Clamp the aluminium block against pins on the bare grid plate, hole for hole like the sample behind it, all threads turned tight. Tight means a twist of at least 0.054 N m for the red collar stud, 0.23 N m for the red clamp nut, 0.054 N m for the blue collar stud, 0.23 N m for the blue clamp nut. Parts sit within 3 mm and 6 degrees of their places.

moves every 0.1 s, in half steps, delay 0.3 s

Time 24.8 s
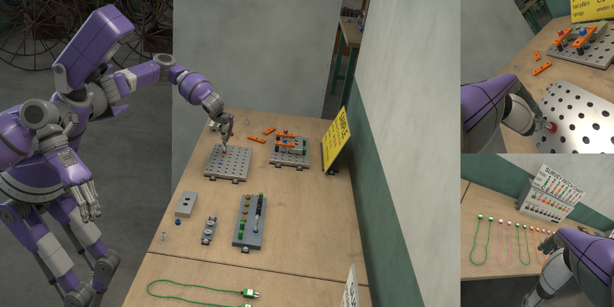C529 R428657470500600500576500435096t515488623i521606624m504606625r487607622e348651470 L513714676499600500446500416000t515462624i517444625m506456569r490459561e445649700

L500500503499598499500m500500497r500499498
L500500503499590501500
L500500503499586501500
L500500503497580500500t502486495m500499499r500499499
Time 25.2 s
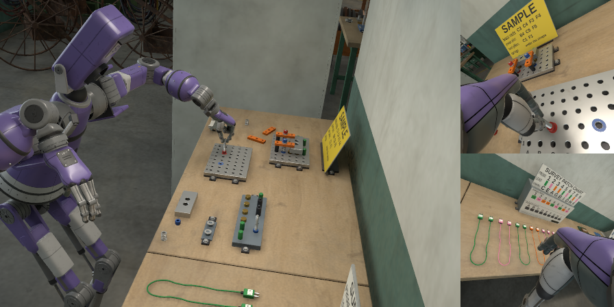C529 R428657470500600500576500435096t515488623i521606624m504606625r487607622e348651470 L513714676500600501402500479000t515462624i517444625m506456565r490459557e427657710

L500500503497578500500
L502500504499580501500
L503500503499584501500
L501500501500588500500
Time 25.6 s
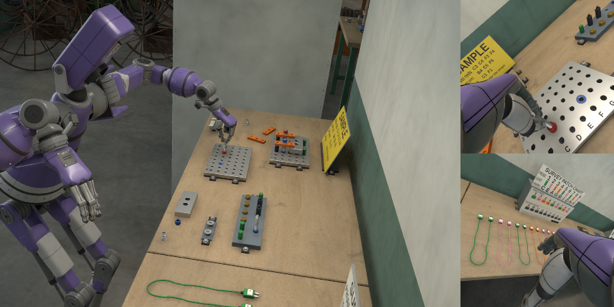C529 R428657470500600500576500435096t515488623i521606624m504606625r487607622e348651470 L513714676500600501409499542000t515462624i517444625m507456563r490458556e422658712

L501500501499596501500
L501500501499602501500
L503500500499606501500e601480435
L503500500499608501500
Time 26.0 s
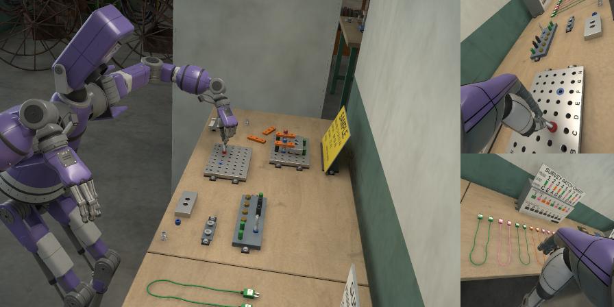C529 R428657470500600500576500435096t515488623i521606624m504606625r487607622e348651470 L513714676500600501463499593000t516462624i517443625m507455563r490457556e436654706

L503500500501608501500
L501500499501606501500e587502408
L501500499501608501500
L501500499501606501500
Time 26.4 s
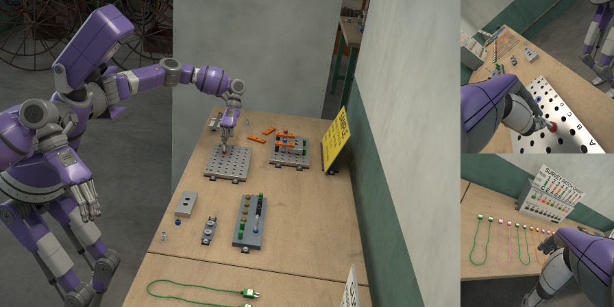C529 R428657470500600500576500435096t515488623i521606624m504606625r487607622e348651470 L513715676501600500541499591000t516462624i517443625m507455563r490457556e456652691

L500500497503608503500
L500500497503592503500
L500500497501546501500
L500500497501514501500
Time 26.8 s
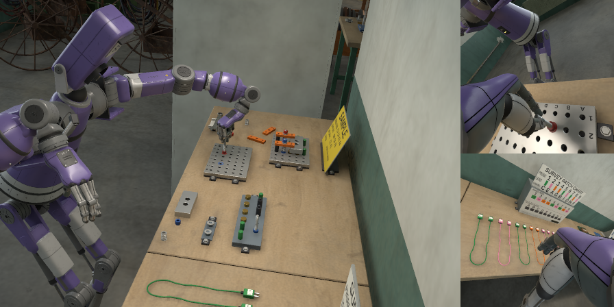C529 R428657470500600500576500435096t515488623i521606624m504606625r487607622e348651470 L513715676501600499591499541000t516462624i517444625m507455563r490457556e466653678

hold
hold
L499500499500496500500t501491497i501509497
L500500500500488500500t500499500i500502500e503498497
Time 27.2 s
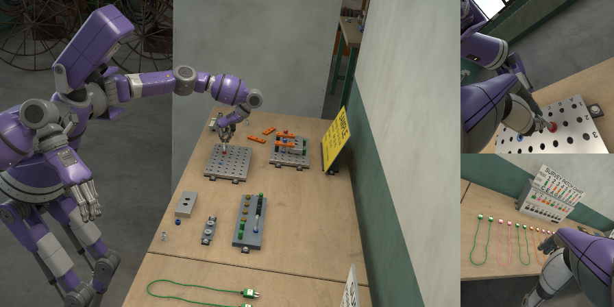C529 R428657470500600500576500435096t515488623i521606624m504606625r487607622e348651470 L513715676501600500599499510000t516462624i517444625m507455563r490457556e468652675

L500500500500452500500t500501500i500499500
L501500499500414500500t500501500i500498500
L500500500499396499500t500501499i500498499e472504550
L499500501499392499500t500502500i500498500
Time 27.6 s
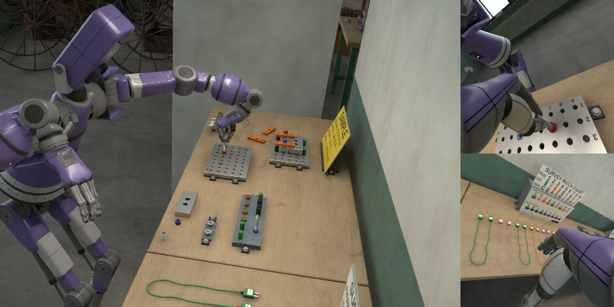C529 R428657470500600500576500435096t515488623i521606624m504606625r487607622e348651470 L513714676500600501598500519000t516463624i517443626m507455563r490457556e469652674

L499500501500392500500t500505500i499496500m500501503r500501503
L500500500499394499500m500500504r500502506e420488587
L500498500499392499500m500502506r500502506
L497500500499394499500i499499500m500501507r500501506
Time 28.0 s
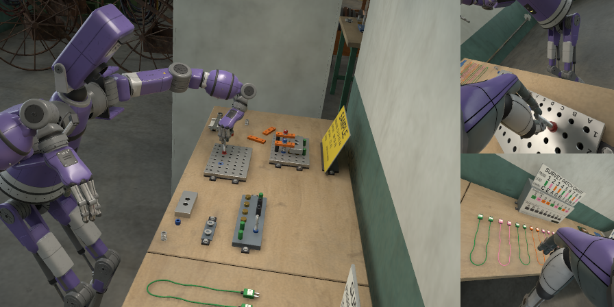C529 R428657470500600500576500435096t515488623i521606624m504606625r487607622e348650470 L513715676500600501548499587004t516466624i517439625m507456563r490458556e459653688

L499500501499392499500m500500504
L500498500499394499500m500499504r500500503
L499498499500400497500t499501500
L500498497500412497500
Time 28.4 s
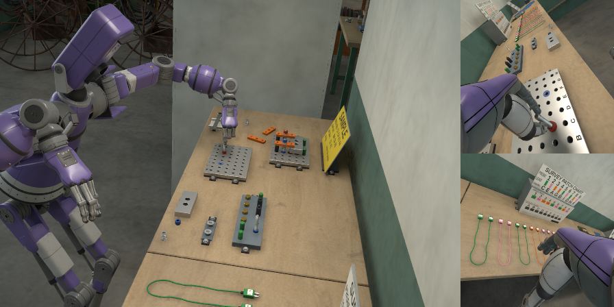C529 R428657470500600500576500435096t515488623i521606624m504606625r487607622e348651470 L513715676499600501470499595007t516469624i516437625m507457571r490460564e438653705

L501500499499418499500m500500502
L500500500499418499500e469512507
L499500499499420499500
L500500497499416499500
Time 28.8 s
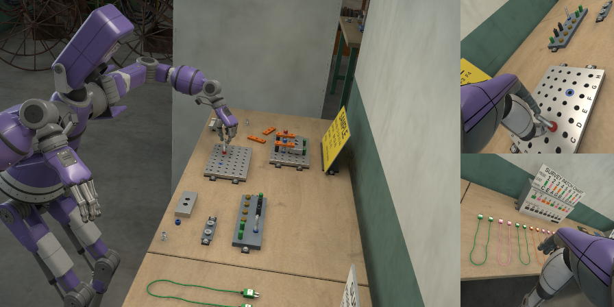C529 R428657470500600500576500435096t515488623i521606624m504606625r487607622e348650470 L513715676499600501419499559008t515470624i516437625m507456573r490460566e426656710

L501500501500416500500
L503498500501410499500
L503500500501402499500
L503500500500394500500
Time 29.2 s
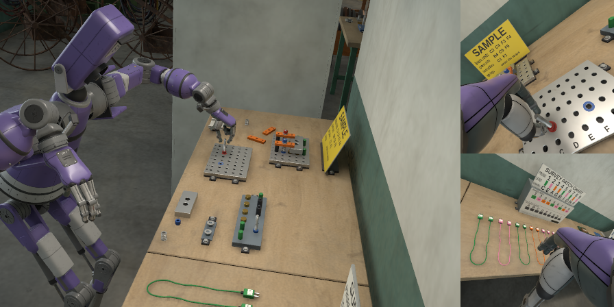C529 R428657470500600500576500435096t515488623i521606624m504606625r487607622e348651470 L513715676499600500400499502008t515470624i516437625m507457575r490460566e422657712

L501500501500392500500e588476458
L500500500501392501500
L500500500501392501500e590474441
L500502500500392503500
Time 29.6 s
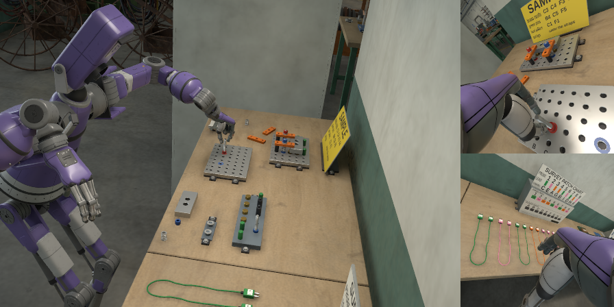C529 R428657470500600500576500435096t515488623i521606624m504606625r487607622e348651470 L513715676500600499425500433008t515470624i516437625m507457575r490460566e433655707

L501496501501394501500
L499500499500392503500
L499502499500390503500e552502442
L500502500500394500500
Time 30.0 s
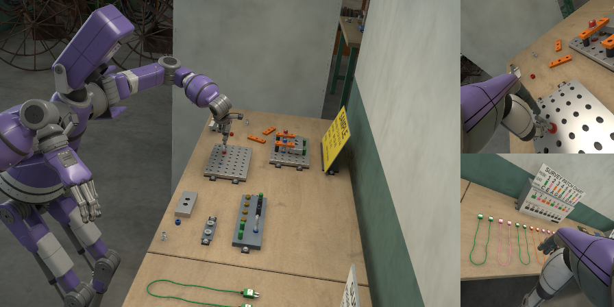C529 R428657470500600500576500435096t515488623i521606624m504606625r487607622e348651470 L514714676501600500496500400008t515470624i516437625m507457575r490460566e451650696

L500500500500396500500e534498453
L500500500500412500500e530488457
L503496500500450500500
hold
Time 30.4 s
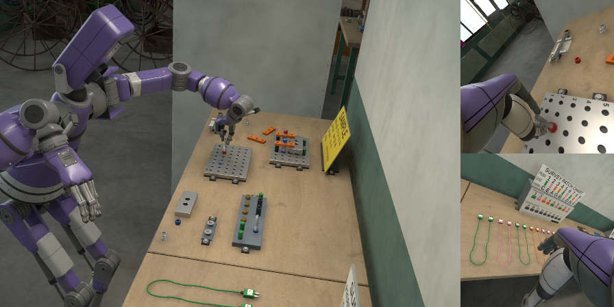C529 R428657470500600500576500435096t515488623i521606624m504606625r487607622e348651470 L513715676500600500571500429008t515470624i516437625m507457575r490460566e463651683

hold
hold
hold
L499500501t500497500i500504500
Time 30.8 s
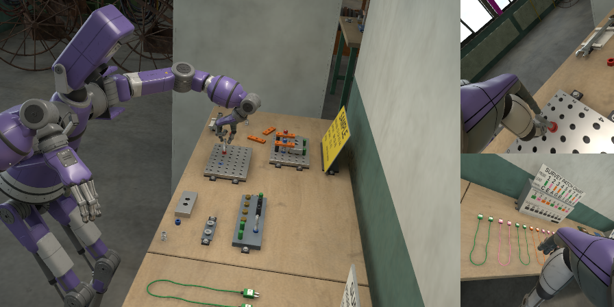C529 R428657470500600500576500435096t515488623i521606624m504606625r487607622e348651470 L513714676500600500589500455008t515470624i516437625m507457575r490460566e467650678

Lt500495500i500505500
L499500501500502500500i500505500
L500500500500512500500t500496500i500505500
L500502500500548500500t500496500i500505500
L500502500500586500500t500496500e479480530
L500500500500604500500t501497499i501505498m499500499
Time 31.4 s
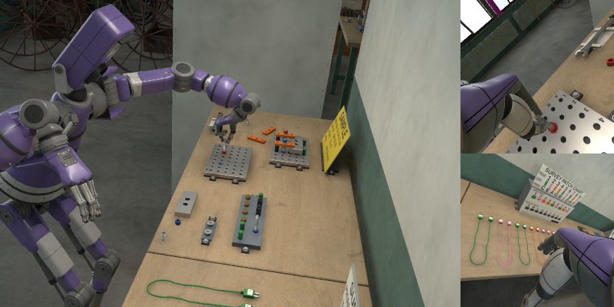C529 R428657470500600500576500435096t515488623i521606624m504606625r487607622e348651470 L513714676500600500588500453002t515466624i516442626m507457575r490460566e466649678

L500500500500606500500t501491497i502511496m500500497r500500498
L500500500500606500500t500486494i503516493r500500497e451492555
L499500499500606500500t500485494m500500497
L499500499500606500500t500484494i503516494m500500497r500500497
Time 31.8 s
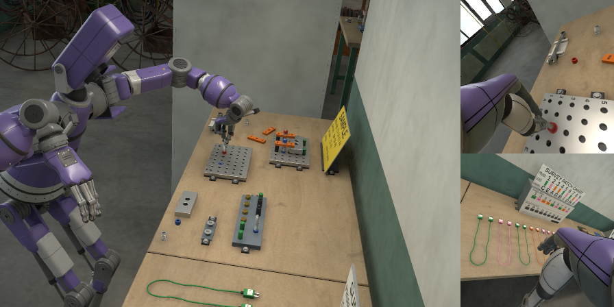C529 R428657470500600500576500435096t515488623i521606624m504606625r487607622e348651470 L513715676500600500552500414000t516464625i516443626m506457574r490460566e462646684

L499498499500606500500m500500497r500500497
L497498500500606500500t499485495m500500497
L499500501499606499500m500500497r500499497
L499500501499606499500e409544545
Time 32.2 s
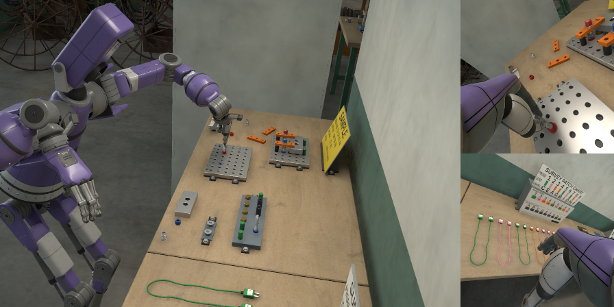C529 R428657470500600500576500435096t515488623i521606624m504606625r487607622e348650470 L513715676500600500473500404000t517463624i517445625m506456571r490460562e449647697

L499500501500606500500m500500497r500499497
L499500501499596501500
L497500503499590501500t501486495m500500497r500499498
L497500503497584500500
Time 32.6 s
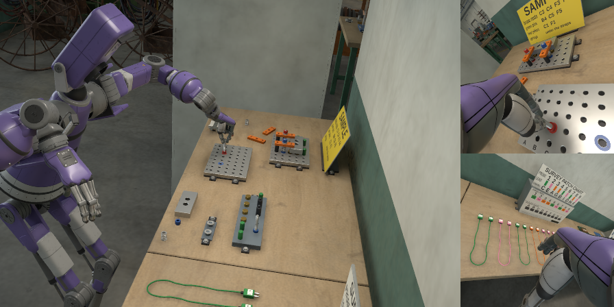C529 R428657470500600500576500435096t515488623i521606624m504606625r487607622e348650470 L513715676500600501411500454000t515463624i517445626m506456567r490459559e431655709

L499500504497582500500
L499500504499580501500t502486495m500499499r500499500
L500500503499582501500
L502500504499584501500
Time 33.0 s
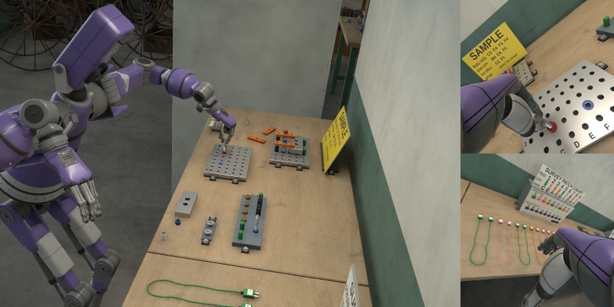C529 R428657470500600500576500435096t515488623i521606624m504606625r487607622e348651470 L513715676500600501404500529000t515462624i517444626m507456563r490458556e422658712

L502500504499588501500
L500500503499598501500
L501498501499604501500
L503498503500608503500
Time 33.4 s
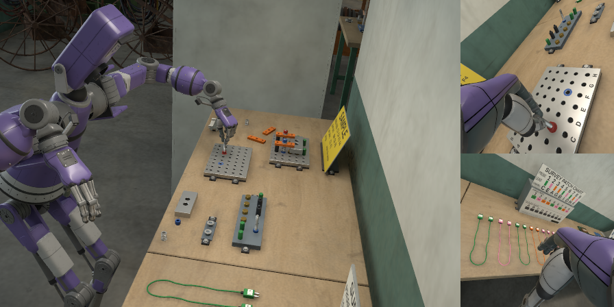C529 R428657470500600500576500435096t515488623i521606624m504606625r487607622e348651470 L513715676501600501434499575000t515462624i517444626m506455563r490457556e428656710

L501500501500606503500e606492420
L503500500500606503500
L503500500500606503500
L501500499500604503500t503487496
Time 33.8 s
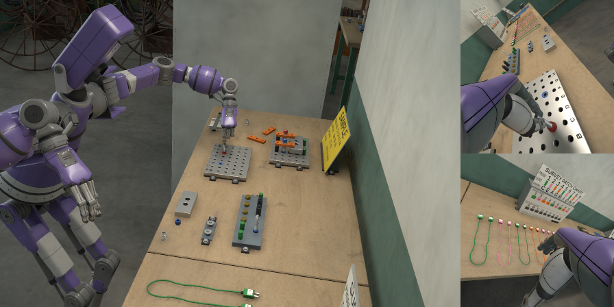C529 R428657470500600500576500435096t515488623i521606624m504606625r487607622e348651470 L513715676501600501516499599000t515462624i517444626m506455563r490457556e452652695

L501500499501606501500e551502428
L501500499501606501500
L501498499501586501500
L501500499501544501500
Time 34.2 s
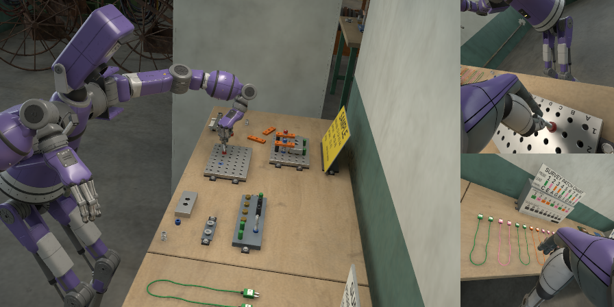C529 R428657470500600500576500435096t515488623i521606624m504606625r487607622e348651470 L513715676501600500582500557000t515462624i517444626m506455563r490457556e467653678

Lt502488495i501514494
Lt502493498i500509497r500500499
Lt501495498i500507497r500501500
L500498497500498500500t501497499i501504499r500500501
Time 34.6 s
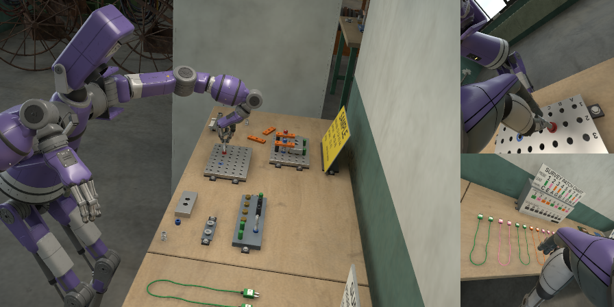C529 R428657470500600500576500435096t515488623i521606624m504606625r487607622e348651470 L513715676500600500600500510000t516463624i517445626m506455563r490457556e469652674

L501500499500496500500t500499500i501501500r500500501
L501500499500476500500t500499500i501499500
L500500497500436500500t500501500i500499500e495504509
L500500500499406499500t500502500i500499500
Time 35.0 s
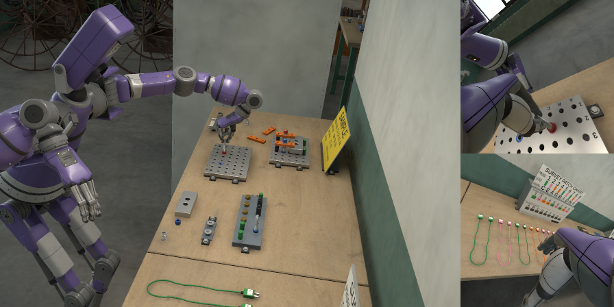C529 R428657470500600500576500435096t515488623i521606624m504606625r487607622e348651470 L513715676500600500599500511000t516464624i516444626m507455563r490457556e469652674

L500500503499396499500t500503500i499498500
L499500501500394500500t500505500i499494499m500500502r500501503
L499500501500392500500t500503500i499494499m500501507r500501505e429490586
L499498501499394499500i499496500m500500506r500501505
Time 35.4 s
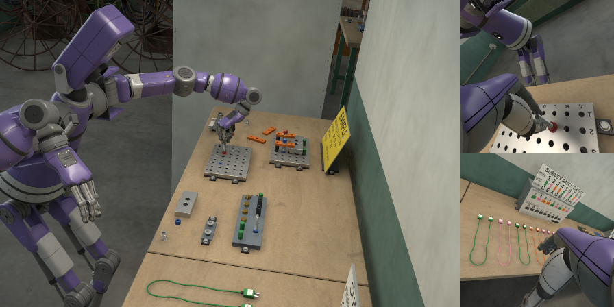C529 R428657470500600500576500435096t515488623i521606624m504606625r487607622e348651470 L513715676501600501580499559002t516466624i517441626m507455563r490457557e464653681

L499500501499392499500i499499500m500500503r500501505
L500500500499394499500m500502504r500501504
L499500499499394499500m500501505r500501503
L499498499500398497500r500501502
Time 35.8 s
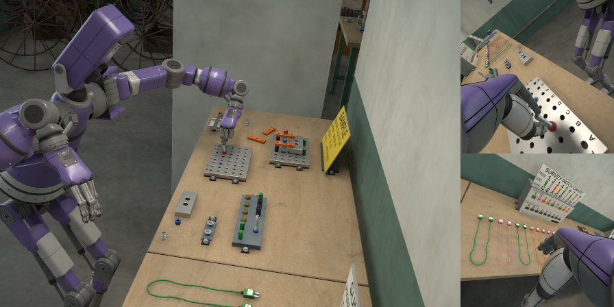C529 R428657470500600500576500435096t515488623i521606624m504606625r487607622e348651470 L513715676500600501522499598008t515469624i516436625m507456568r490458561e452652695

L500498500500404497500
L500498500500414497500
L499500499499418499500e457512512
L500500497499420499500m500500501
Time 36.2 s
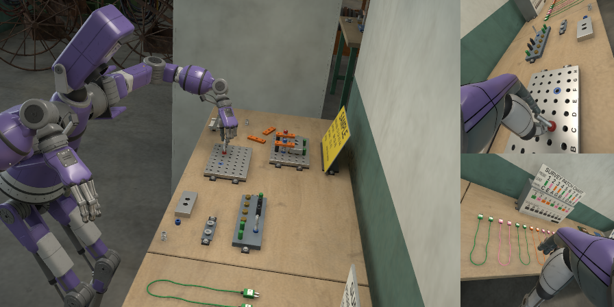C529 R428657470500600500576500435096t515488623i521606624m504606625r487607622e348651470 L513715676499600501445498583008t516469625i515436625m507457573r490460565e431655708

L501500499499418499500
L500500500500416500500
L501498501501416499500
L503500500501408499500
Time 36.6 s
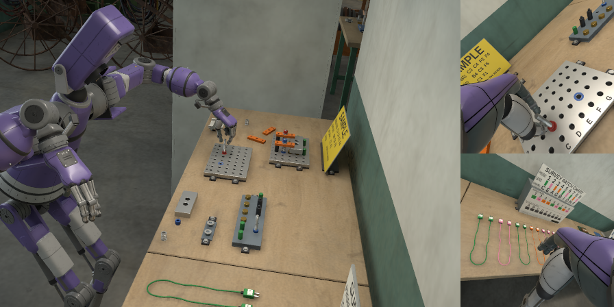C529 R428657470500600500576500435096t515488623i521606624m504606625r487607622e349651470 L513715676499600500406499534008t516469625i515436625m507457574r490460566e422657712

L503500500500398500500
L501500501500392500500e583480467
L500500500500390500500
L501498501503392500500e590476447
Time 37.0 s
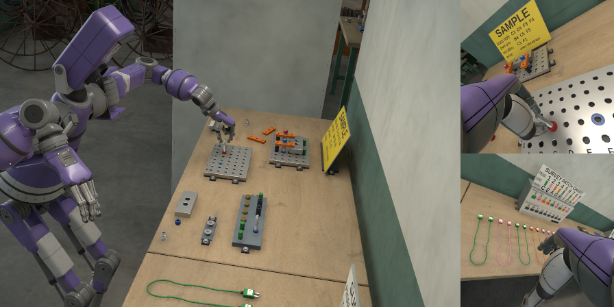C529 R428657470500600500576500435096t515488623i521606624m504606625r487607622e349651470 L513715676500600500405500470008t516469625i515436625m507457574r490460566e427656710

L500504500503392503500
L501498501501392501500e577482437
L499500499500392503500
L500498500499390501500
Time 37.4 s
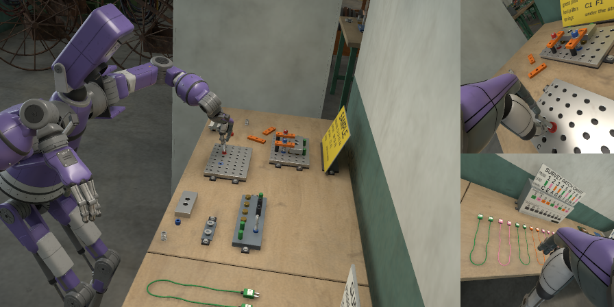C529 R428657470500600500576500435096t515488623i521606624m504606625r487607622e348650470 L513715676501600499455500411008t516469625i515436625m507457574r490460566e444652701

L499502499499394501500
L499502499501394501500e542500447
L499502499501394501500e541486445
L503496500500428500500
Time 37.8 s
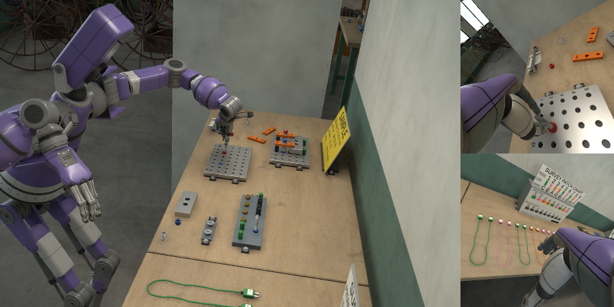C529 R428657470500600500576500435096t515488623i521606624m504606625r487607622e348650470 L513715676501600500536500407008t516469625i515436625m507457574r490460566e459651688

L501496501499468499500
L499500501e503494497
hold
hold
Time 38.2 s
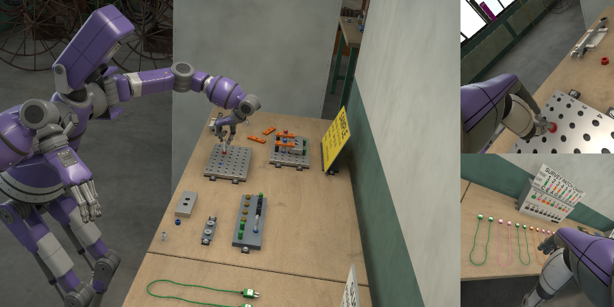C529 R428657470500600500576500435096t515488623i521606624m504606625r487607622e348651470 L513715676500600500588500452008t516469624i515436625m507457574r490460566e466650678

Lt499499500i500501500
Lt500495500i501505500
L500500500501504501500t500495500
L500500500501512501500t500495500i501505500
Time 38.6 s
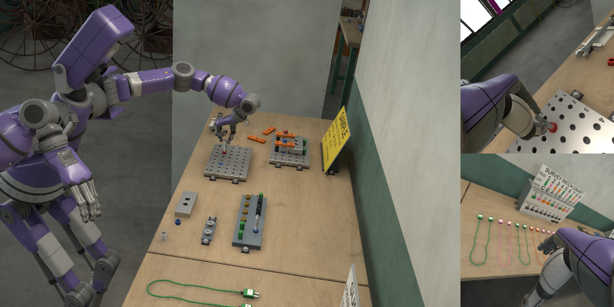C529 R428657470500600500576500435096t515488623i521606624m504606625r487607622e348651470 L513715676500600500589500455008t516469624i515436625m507457574r490460566e466649678

L500500500500548500500t499495500i500505500
L501500501499586499500t499500500i500505500
L499500501500602500500t500498499i500502499
L497500500500606500500t500492497i501507497m500500499r500500499e462486549
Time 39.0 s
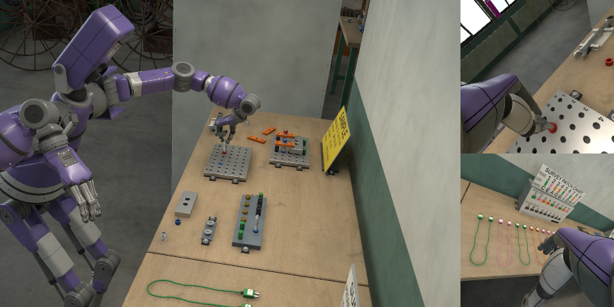C529 R428657470500600500576500435096t515488623i521606624m504606625r487607622e348651470 L513715676500600500585500447000t515465625i516442626m507457574r490460566e465648679

L500500500500608500500t501485495i502511495m500500497r500500497
L500500500500604500500t501482494i503514495
L499500499500606500500m500500497r500500497
L497500500500604500500t500484494m500500497r500500497
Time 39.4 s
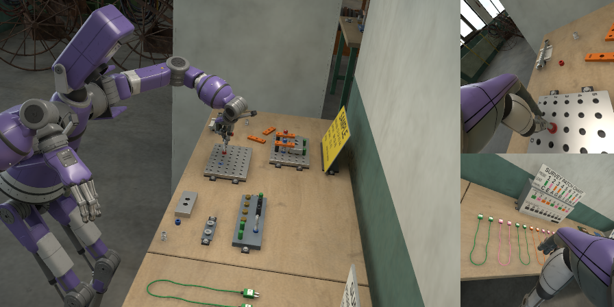C529 R428657470500600500576500435096t515488623i521606624m504606625r487607622e348651470 L513715676500600500533500405000t516464625i516444625m507457574r490460566e459646687

L499500501500604500500i501514494m500500497
L500500503499608501500m500500497r500500497
L500500503499606501500t500486495m500500497
L497500503499604499500m500500497r500499497
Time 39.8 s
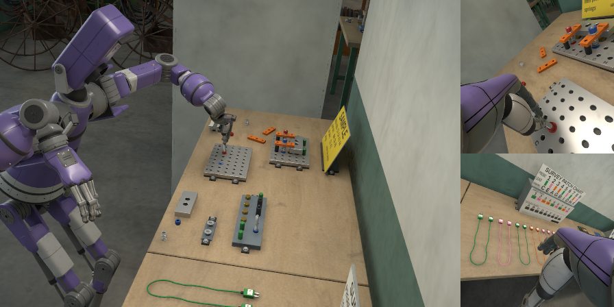C529 R428657470500600500576500435096t515488623i521606624m504606625r487607622e348651470 L513715676500600500455500411000t516462624i518444625m507457570r490460562e445649700

L497500503499598499500
L499500504497590500500m500500497r500499498
L499500504499584501500
L500500506499578501500
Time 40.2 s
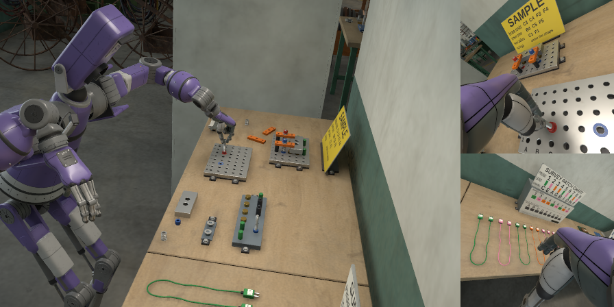C529 R428657470500600500576500435096t515488623i521606624m504606625r487607622e348651470 L513715676500600501402500480000t517462624i516444625m507457566r490459558e424658711

L502500504497578500500t499486495m500499499r500499499
L502500504497580500500
L502500504499582501500
L502500504499586501500
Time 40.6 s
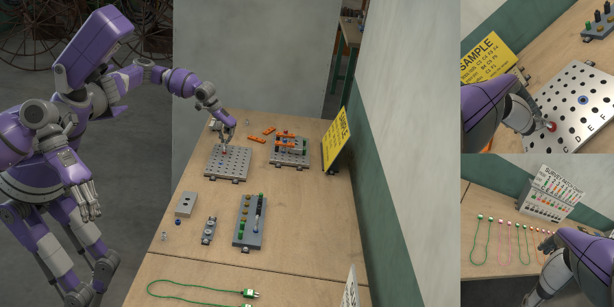C529 R428657470500600500576500435096t515488623i521606624m504606625r487607622e348651470 L513715676500600502407499536000t517462624i516443625m507457564r490459557e422658711

L502500504499596501500
L503500503499604501500e599476449
L504500501499606501500
L504498501499606501500
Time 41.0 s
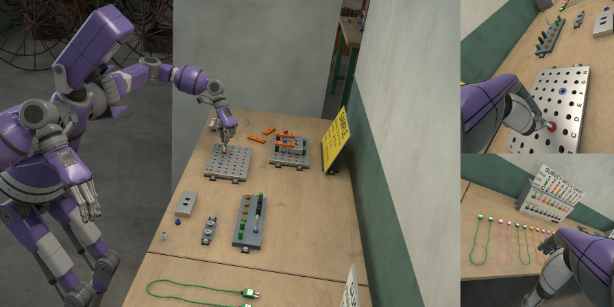C529 R428657470500600500576500435096t515488623i521606624m504606625r487607622e348651470 L513715676500600501446499584000t517461624i516443625m507456563r490458556e431655708

L503500500500606503500
L503500500500608503500
L503500497500606503500
L501500496501606501500e552500426
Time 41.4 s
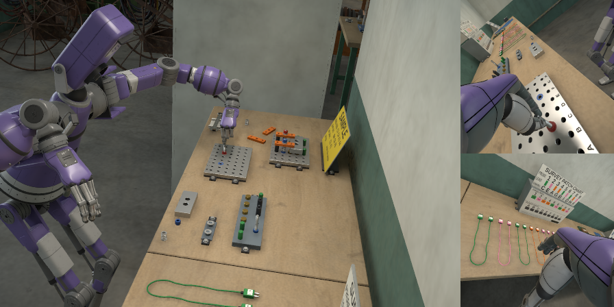C529 R428657470500600500576500435096t515488623i521606624m504606625r487607622e348651470 L513715676501600500523499597000t516461624i516443625m507456563r490458556e452652695

L501500496501608501500
L501498499501590501500
L500498497500548503500
Lt498488495i502514495m500499499r500499500
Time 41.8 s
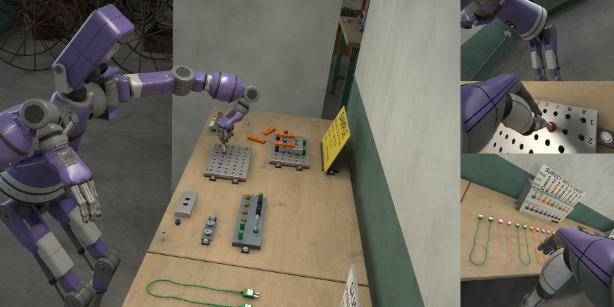C529 R428657470500600500576500435096t515488623i521606624m504606625r487607622e348651470 L513715676501600500591499541000t516461624i516443625m507456563r490458556e468653676

L500500497t498490496i502511496
Lt498490497i502510497
Lt499494498i501506498
L500500497500498500500t500499500i500501500
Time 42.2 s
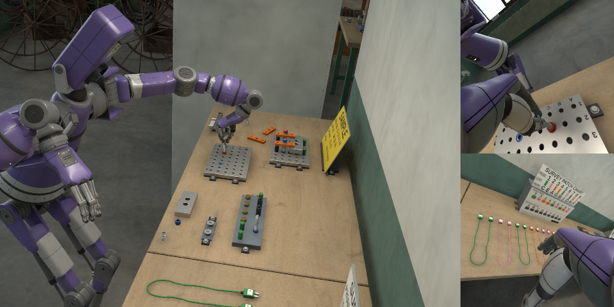C529 R428657470500600500576500435096t515488623i521606624m504606625r487607622e348651470 L513715676500600500599500510000t516462624i516444625m507455562r490457556e469652674

L501500499500478500500t500501500i499499500
L501500499500438500500i500498500
L500500497500406500500t500502499i500498499e482504529
L499500501501392499500t500502500i500498500
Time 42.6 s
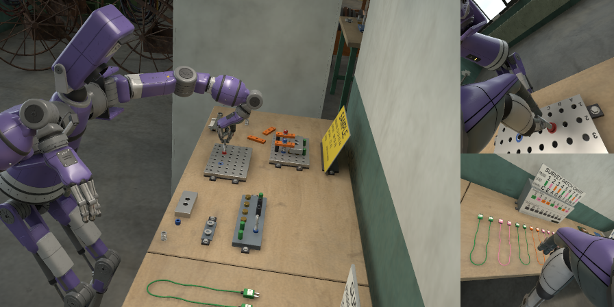C529 R428657470500600500576500435096t515488623i521606624m504606625r487607622e348651470 L513715676500600500599500511000t516463625i516444625m507455562r490457556e469653674

L500500503499392499500t500505500i499495500m500502503r500502503
L499498501499392499500t499504500m500501504r500502506e427488588
L499498501499390499500i499498500m499501508r500503507
L499500499499390499500i500499500m499500504r500501506
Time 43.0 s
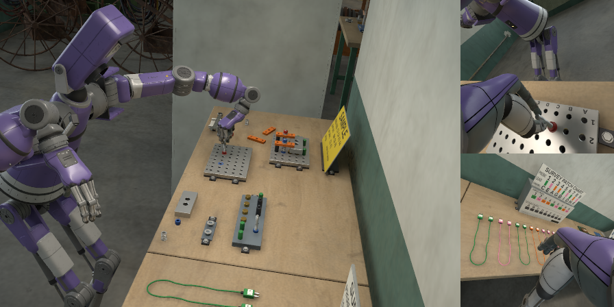C529 R428657470500600500576500435096t515488623i521606624m504606625r487607622e348651470 L513715676500600501574499567003t516466624i516441625m507455562r490457556e465653681

L499500501499390499500r500500504
L499500501499390499500m500500502
L499498499499408499500
L500498497498452496500m500500502r500500501
